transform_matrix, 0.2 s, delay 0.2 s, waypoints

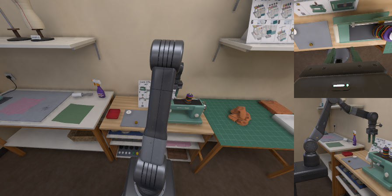R 576 -157 307, -1 0 -100, 1 -100 0, 48. Base. Camera -82 5 776, 79 5 -62, 7 -100 0
matrix: 1.000 0.011 -0.005 0.576 0.011 -1.000 0.005 -0.157 -0.005 -0.005 -1.000 0.307; gripper: 0.048
base: 0.000 0.000 0.000

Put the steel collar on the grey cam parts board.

matrix: 1.000 0.023 -0.007 0.599 0.023 -1.000 -0.003 -0.254 -0.008 0.003 -1.000 0.329
